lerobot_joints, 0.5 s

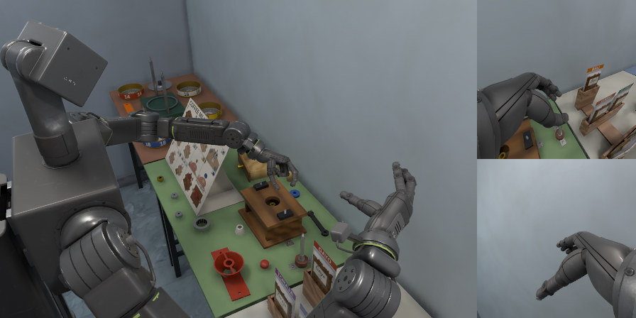R joints 25 38 19 109 98 -54 34, 523 -287 620, 26 96 -6, 89 -21 41, 81, tips 13 -10 103, 18 89 104, 3 90 105, -11 90 102, -24 88 86. L joints 52 46 -61 96 72 -38 45, 582 96 322, -6 -65 -75, -99 14 -4, 33, tips 12 -16 104, 20 -62 106, 5 -62 105, -8 -34 56, -18 -32 50. Torso joints 865. Base. Camera 111 -697 1058, 31 76 -57, 91 -41 -5
{"right_j1.pos": 24.5, "right_j2.pos": 37.6, "right_j3.pos": 19.0, "right_j4.pos": 108.8, "right_j5.pos": 97.7, "right_j6.pos": -54.1, "right_j7.pos": 34.3, "right_grip.pos": 100, "right_thumb_x.pos": 12.5, "right_thumb_y.pos": -10.3, "right_thumb_z.pos": 103.3, "right_index_x.pos": 17.8, "right_index_y.pos": 89.0, "right_index_z.pos": 104.3, "right_middle_x.pos": 3.3, "right_middle_y.pos": 89.6, "right_middle_z.pos": 105.3, "right_ring_x.pos": -10.6, "right_ring_y.pos": 89.9, "right_ring_z.pos": 102.2, "right_little_x.pos": -23.6, "right_little_y.pos": 87.8, "right_little_z.pos": 85.8, "left_j1.pos": 52.2, "left_j2.pos": 45.7, "left_j3.pos": -60.8, "left_j4.pos": 95.6, "left_j5.pos": 71.6, "left_j6.pos": -38.0, "left_j7.pos": 45.0, "left_grip.pos": 41, "left_thumb_x.pos": 12.1, "left_thumb_y.pos": -16.3, "left_thumb_z.pos": 104.1, "left_index_x.pos": 19.7, "left_index_y.pos": -62.0, "left_index_z.pos": 105.6, "left_middle_x.pos": 5.2, "left_middle_y.pos": -62.0, "left_middle_z.pos": 104.9, "left_ring_x.pos": -8.1, "left_ring_y.pos": -33.6, "left_ring_z.pos": 55.7, "left_little_x.pos": -18.2, "left_little_y.pos": -32.3, "left_little_z.pos": 49.8, "t1.pos": 865.3, "forward.pos": 0.0, "left.pos": 0.0, "turn_left.pos": 0.0}

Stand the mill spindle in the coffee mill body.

{"right_j1.pos": 24.5, "right_j2.pos": 37.5, "right_j3.pos": 19.1, "right_j4.pos": 108.8, "right_j5.pos": 97.8, "right_j6.pos": -54.1, "right_j7.pos": 34.2, "right_grip.pos": 100, "right_thumb_x.pos": 12.5, "right_thumb_y.pos": -10.3, "right_thumb_z.pos": 103.3, "right_index_x.pos": 17.8, "right_index_y.pos": 89.0, "right_index_z.pos": 104.3, "right_middle_x.pos": 3.3, "right_middle_y.pos": 89.6, "right_middle_z.pos": 105.3, "right_ring_x.pos": -10.6, "right_ring_y.pos": 89.9, "right_ring_z.pos": 102.2, "right_little_x.pos": -23.6, "right_little_y.pos": 87.8, "right_little_z.pos": 85.8, "left_j1.pos": 53.4, "left_j2.pos": 26.7, "left_j3.pos": -67.4, "left_j4.pos": 62.1, "left_j5.pos": 82.3, "left_j6.pos": -36.8, "left_j7.pos": 8.0, "left_grip.pos": 41, "left_thumb_x.pos": 12.2, "left_thumb_y.pos": -16.1, "left_thumb_z.pos": 104.1, "left_index_x.pos": 19.6, "left_index_y.pos": -61.7, "left_index_z.pos": 104.7, "left_middle_x.pos": 5.1, "left_middle_y.pos": -62.2, "left_middle_z.pos": 104.9, "left_ring_x.pos": -8.1, "left_ring_y.pos": -33.7, "left_ring_z.pos": 55.9, "left_little_x.pos": -18.0, "left_little_y.pos": -32.3, "left_little_z.pos": 49.8, "t1.pos": 865.6, "forward.pos": 0.0, "left.pos": 0.0, "turn_left.pos": 0.0}
